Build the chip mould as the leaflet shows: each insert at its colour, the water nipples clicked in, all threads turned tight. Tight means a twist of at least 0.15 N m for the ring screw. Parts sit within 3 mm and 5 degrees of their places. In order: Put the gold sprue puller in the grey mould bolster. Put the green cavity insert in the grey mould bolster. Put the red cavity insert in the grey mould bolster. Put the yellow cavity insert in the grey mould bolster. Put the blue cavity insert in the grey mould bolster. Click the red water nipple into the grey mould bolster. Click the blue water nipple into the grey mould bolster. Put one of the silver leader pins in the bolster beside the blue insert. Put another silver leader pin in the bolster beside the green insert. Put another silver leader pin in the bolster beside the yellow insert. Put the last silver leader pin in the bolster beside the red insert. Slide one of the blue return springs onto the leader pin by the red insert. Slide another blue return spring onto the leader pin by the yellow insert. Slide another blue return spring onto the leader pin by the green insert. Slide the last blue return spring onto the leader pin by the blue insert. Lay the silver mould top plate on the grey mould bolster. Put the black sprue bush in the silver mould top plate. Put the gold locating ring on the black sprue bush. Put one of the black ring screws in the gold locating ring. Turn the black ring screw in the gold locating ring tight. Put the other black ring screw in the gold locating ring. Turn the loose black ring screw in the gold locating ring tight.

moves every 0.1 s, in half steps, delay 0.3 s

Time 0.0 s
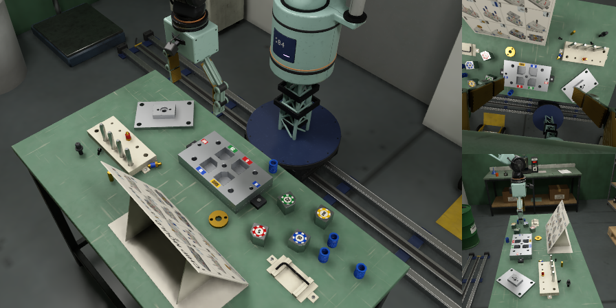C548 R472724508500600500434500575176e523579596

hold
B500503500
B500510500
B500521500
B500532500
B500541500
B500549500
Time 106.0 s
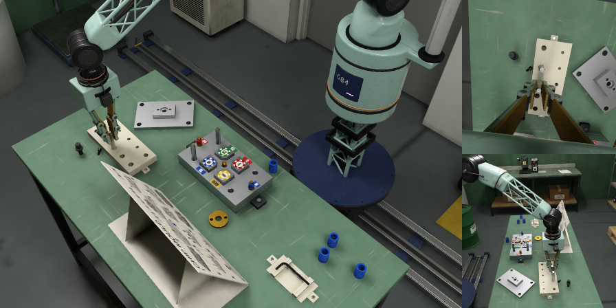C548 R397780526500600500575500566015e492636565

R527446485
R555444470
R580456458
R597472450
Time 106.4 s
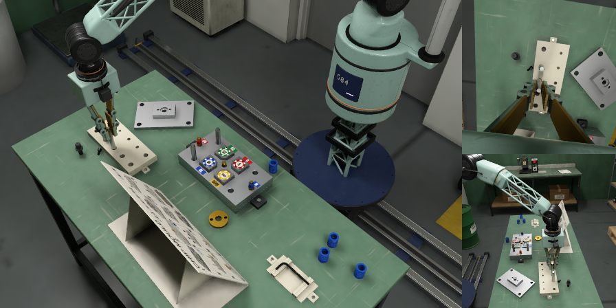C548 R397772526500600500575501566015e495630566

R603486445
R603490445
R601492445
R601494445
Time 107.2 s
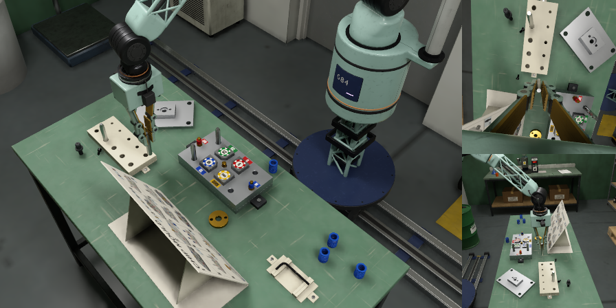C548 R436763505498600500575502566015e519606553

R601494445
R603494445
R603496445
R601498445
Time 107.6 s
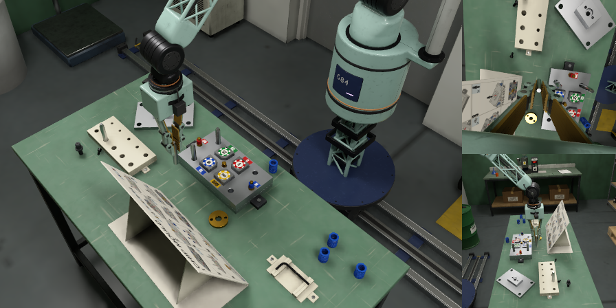C548 R458762494498600500575501566015e532599547

R599504446
R595510448
R576518458
R553522472
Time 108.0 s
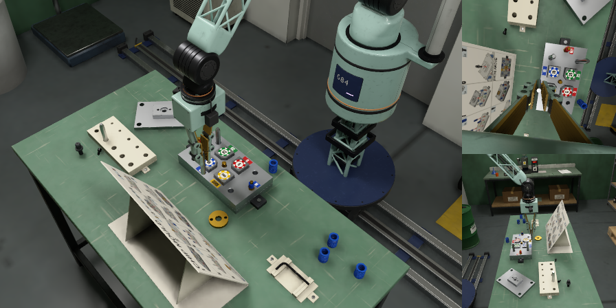C548 R480762483498600500575501566015e544594540

R529522485
R511518493
R502510498
R500506500
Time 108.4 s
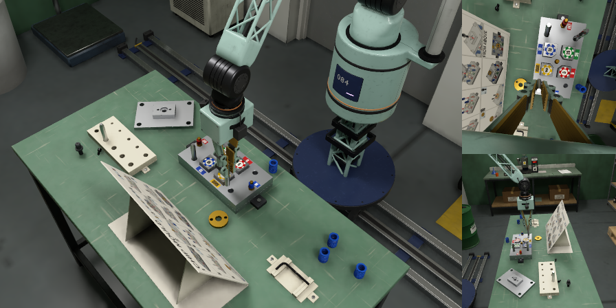C548 R494766475499600501575500566015e549595534

R500502500
hold
hold
hold
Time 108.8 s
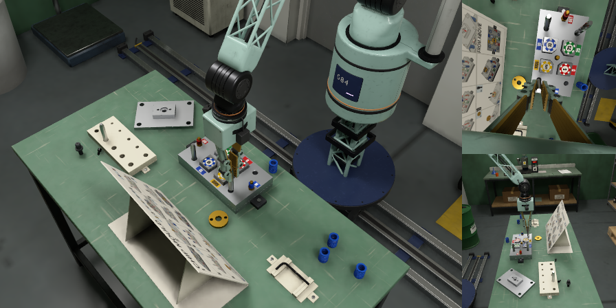C548 R495768475500600500575500566015e548596533

R500502500
R498506502
R498510502
R498510502
R500510500
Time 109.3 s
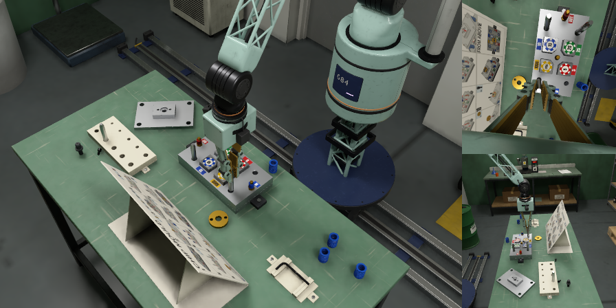C548 R495768475500600500575500566015e548596533

R500510500
R500510500
R500510500
R500510500
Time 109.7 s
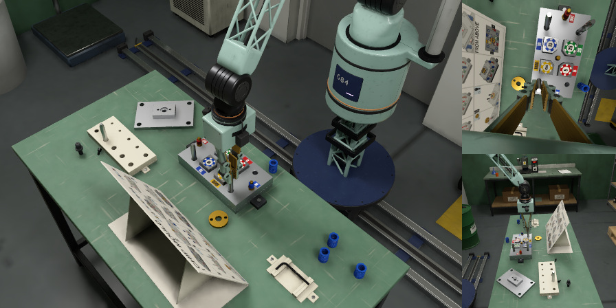C548 R495771475500600500575500566015e547597532

R500512500
R500512500
R500512500
R500512500
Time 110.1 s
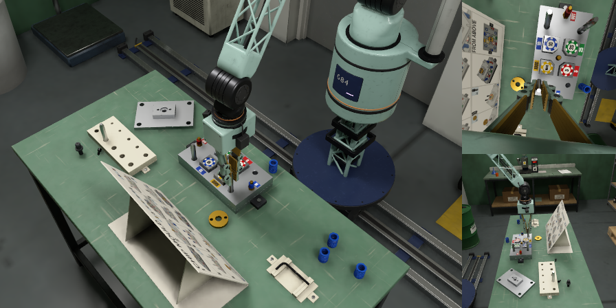C548 R495773475500600500575500566015e546599531

R500510500
R500510500
R500508500
hold
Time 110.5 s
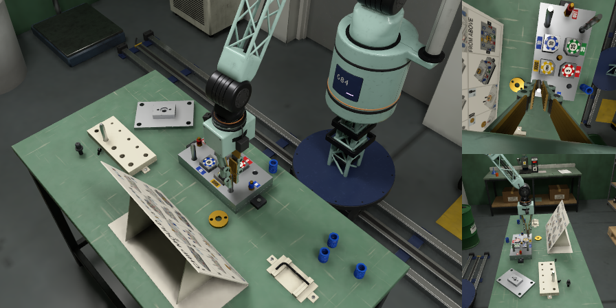C548 R495776475500600500575500566015e545600530

R500500500
hold
hold
hold
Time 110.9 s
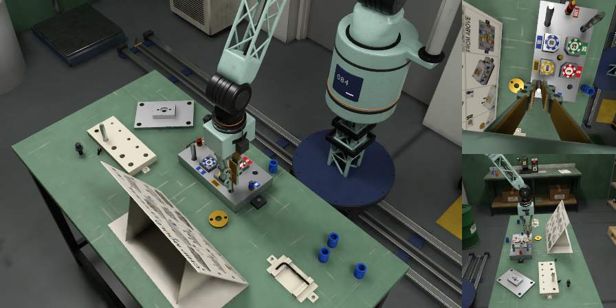C548 R495777475500600500575500566015e545601530

hold
hold
R500500500500500500511
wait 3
R500498500
R500488500
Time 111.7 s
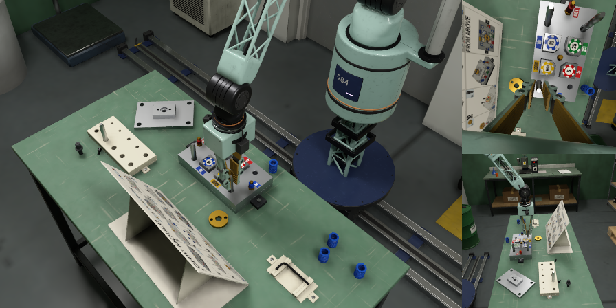C548 R495777475500600500575500566026e545601530

R500472500
R500454500
R494442503500500500508
R468444519
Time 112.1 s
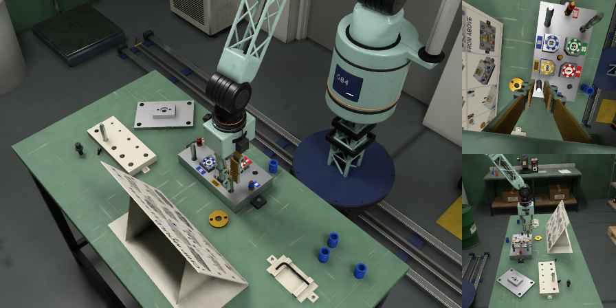C548 R495774475500600500575500566026e546599531

R438452539
R413472551
R403486554
R401496556
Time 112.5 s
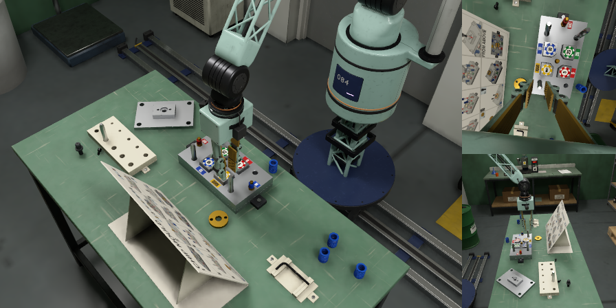C548 R488763479499600500575501566034e546594538

R401500556
R403500556
R401502556
R401500556
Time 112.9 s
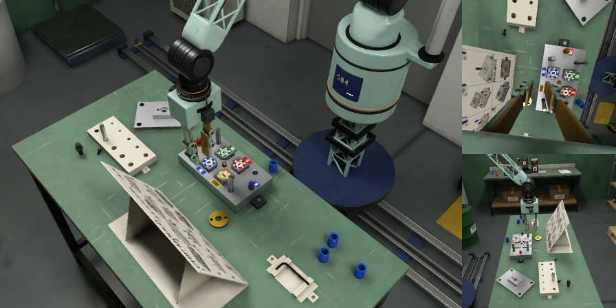C548 R468761490501600499575500566034e535597546

R403500556
R401502556
R401500556
R401502556
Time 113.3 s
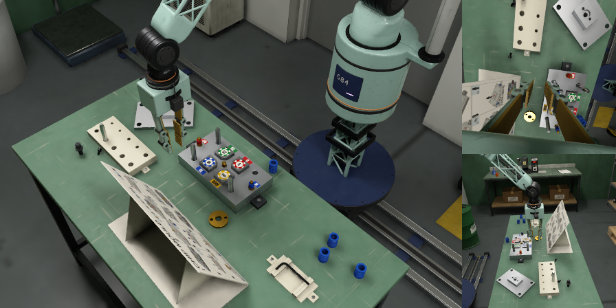C548 R447761502501600499575499566034e523602553

R403500556
R403502558
R401500556
R401502556
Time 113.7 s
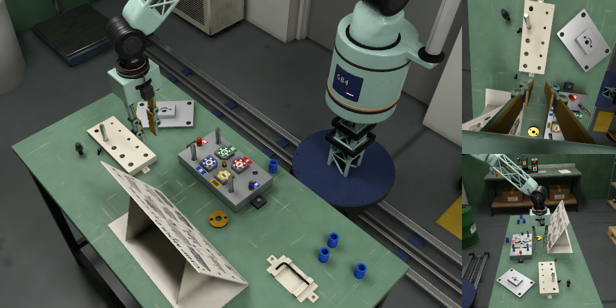C548 R427761513502600500575499566034e512610560

R403504556
R405508554
R411512549
R428516540
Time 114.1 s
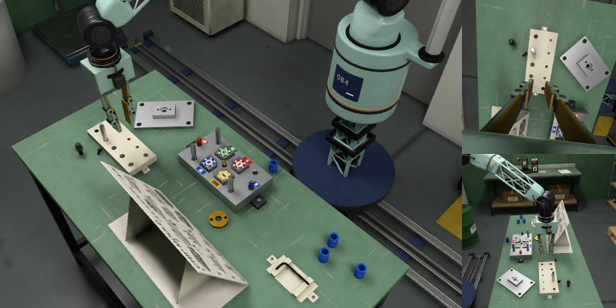C548 R406761525502600500575499566034e501621567

R449520529
R471518515
R484516506
R496512500
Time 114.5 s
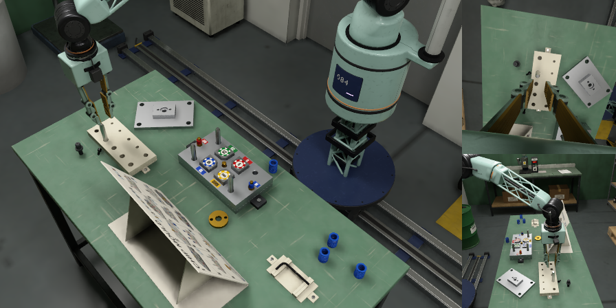C548 R391763534502600500575499566034e491632572

R498506500
R500502500
hold
hold
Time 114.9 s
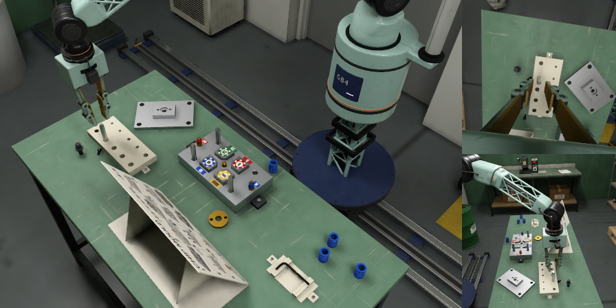C548 R389766535500600500575500566034e490634572

R500514500500498500497
R500530500
R498546500502500500497
R498546500
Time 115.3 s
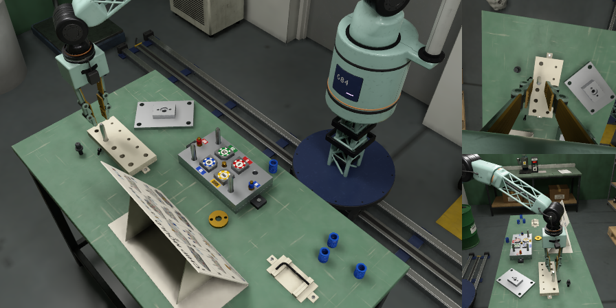C548 R389767535500600500575500567034e490634572

R500542500
R500534500
R500520500
R500512500
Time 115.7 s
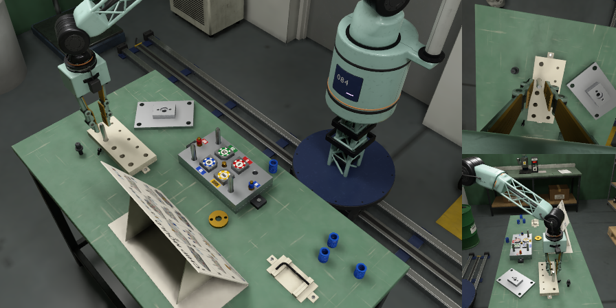C548 R388776535501600501575499567031e488640571

R500508500
R500506500
hold
R500502500498500500469
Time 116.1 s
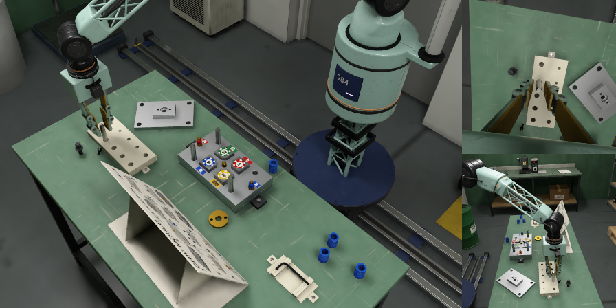C548 R388780535500600501575499567031e487641570

hold
R500500500500500500500
hold
hold
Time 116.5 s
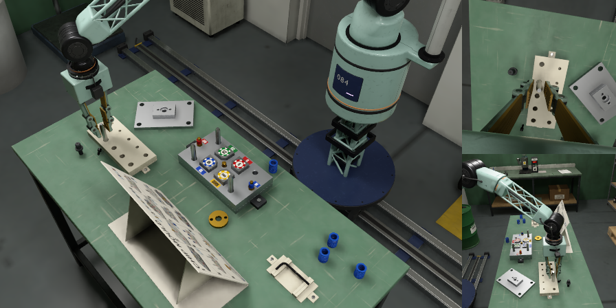C548 R388780535500600500575500567020e487641571

hold
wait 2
R500490500
R500478500
R500462500
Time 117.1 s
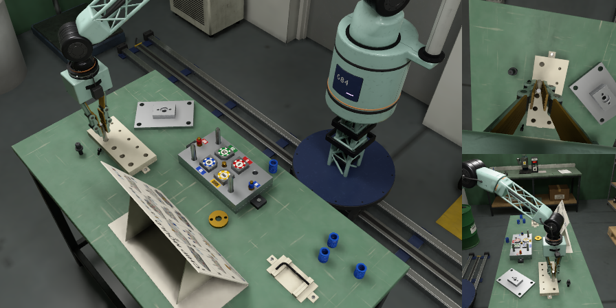C548 R388780535500600500575500567015e487641570

R502452500
R506430499
R514412495
R533404489
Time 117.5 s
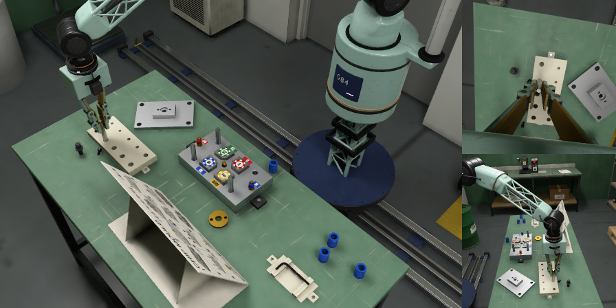C548 R389773535500600500575500567015e489637571

R554410480
R576430472
R591450468
R603474465
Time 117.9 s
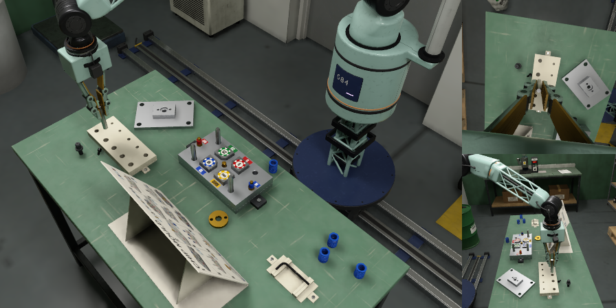C548 R395755533499600500575501567015e497623571

R607486463
R607494463
R605498463
R605498463
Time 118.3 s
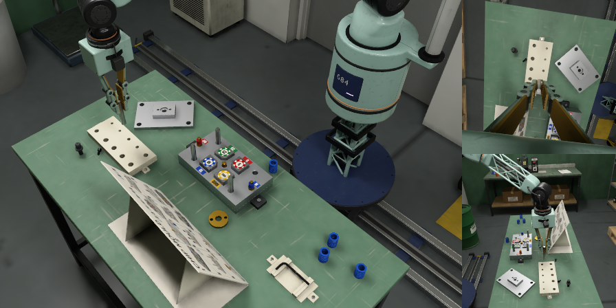C548 R416748526498600500575502567015e511606568

R607500463
R609500463
R607498463
R605498463
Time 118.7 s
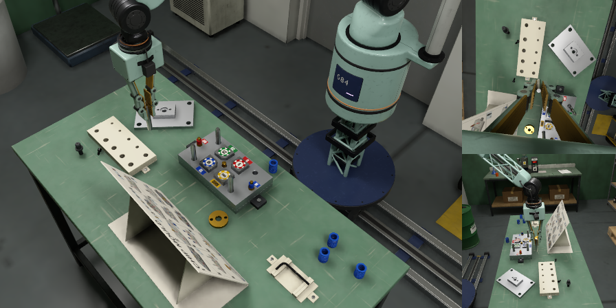C548 R438748518498600500575501567015e524595564

R605500463
R607500463
R607498463
R607498461
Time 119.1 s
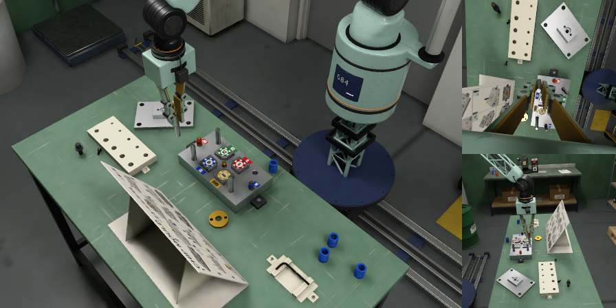C548 R460748511498600500575501567015e537587560

R605500461
R607502461
R607504463
R603516463
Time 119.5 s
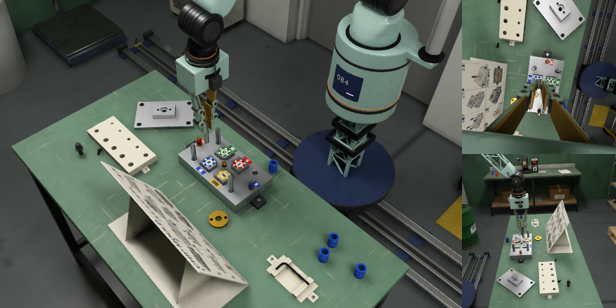C548 R483748503498600501575501567015e549580556

R599530466
R583552469
R568566477
R541568484
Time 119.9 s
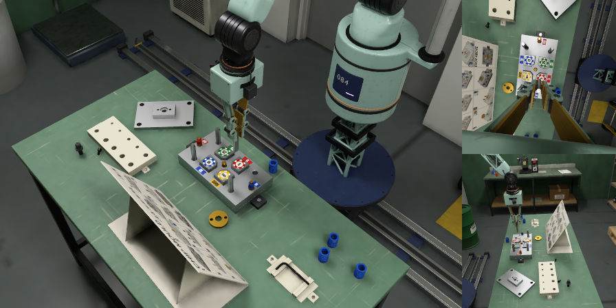C548 R504751496498600501575501567015e560577551

R521556492
R506536497
R500524500
R500512500
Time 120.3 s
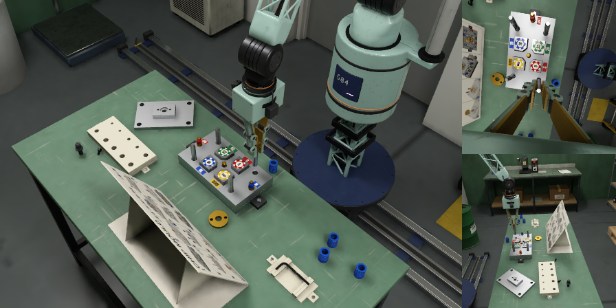C548 R515765492500600501575499567015e559583542

R500506500
hold
hold
R500500500
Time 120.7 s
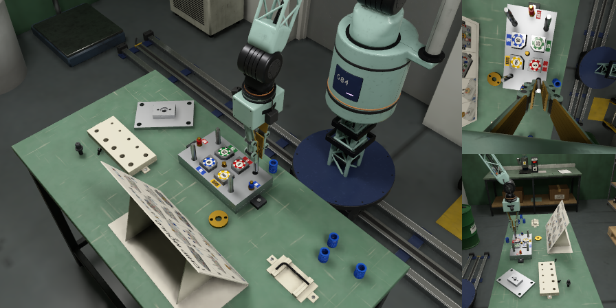C548 R515768492500600500575500567015e557584541

R500504498
R500508498
R500512498
R500512498
R500510498
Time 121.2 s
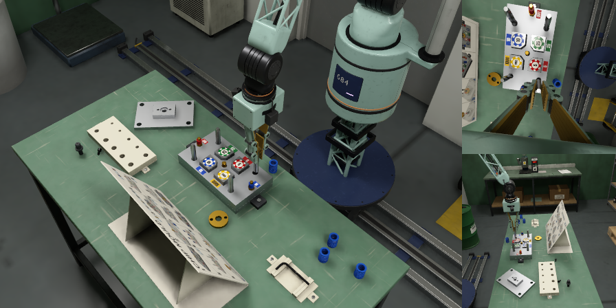C548 R515769492500600501575500567015e557585540

R500510500
R500512500
R500514500498500500500
R500510500
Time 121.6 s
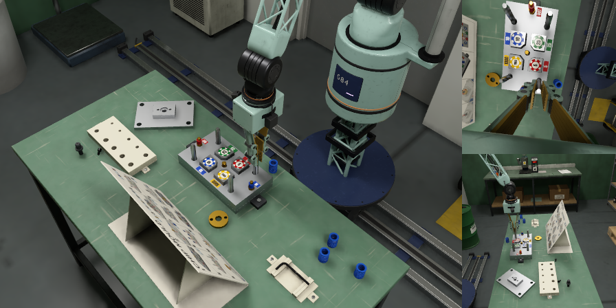C548 R515771492500600501575500567015e556587539

R500510500
R500512500
R500512500
R500510500
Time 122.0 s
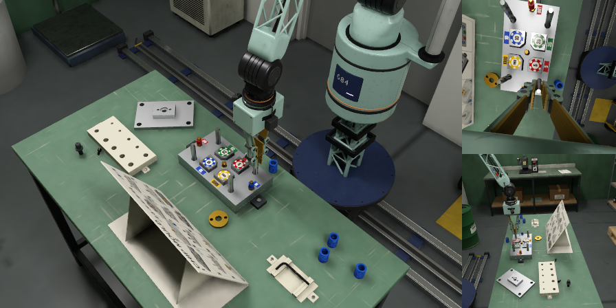C548 R515774492500600500575500567015e555588538

R500512500
R500514498
R500510498
R502504498
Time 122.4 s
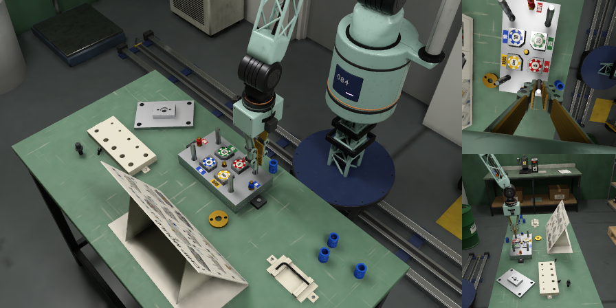C548 R514776492500600499575501567015e554589537

hold
hold
R500500500
hold
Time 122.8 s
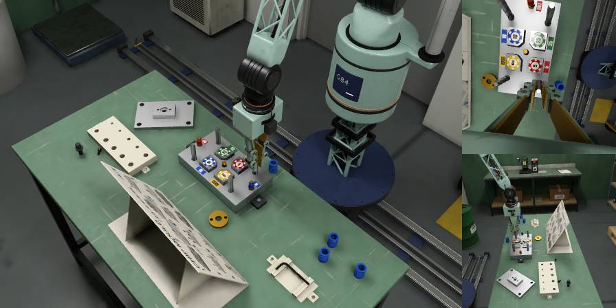C548 R514777492499600500575500566015e553590536

hold
hold
R500500500
hold
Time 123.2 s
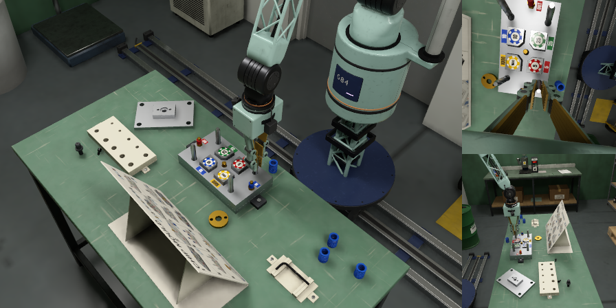C548 R514777492500600500575501567015e553590536

hold
hold
R500500500500500500511
hold
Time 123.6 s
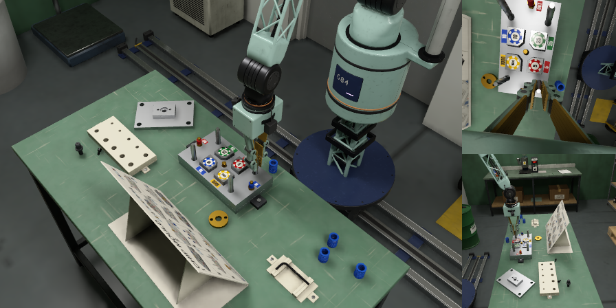C548 R514777492500600499575500567015e553590536

hold
hold
R500498500
R502488498
